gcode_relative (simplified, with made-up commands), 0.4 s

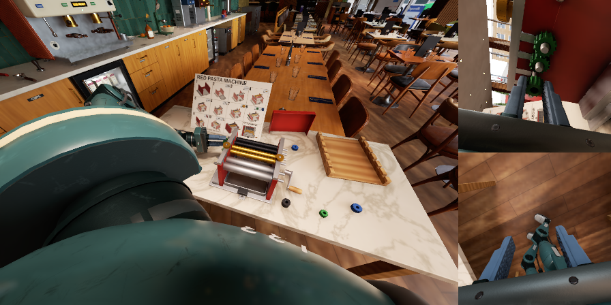R 256 -425 253, -3 0 -100, -82 -57 3, 59. L 399 454 118, 71 -70 0, 0 1 -100, 23. Base. Head 48 46. Camera 83 60 568, 46 52 -72, 75 -66 0

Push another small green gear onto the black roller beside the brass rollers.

T2 G91 G1 X3.9 Y-8.8 Z-0.1 A0.0 B0.0 C0.0 S0.3
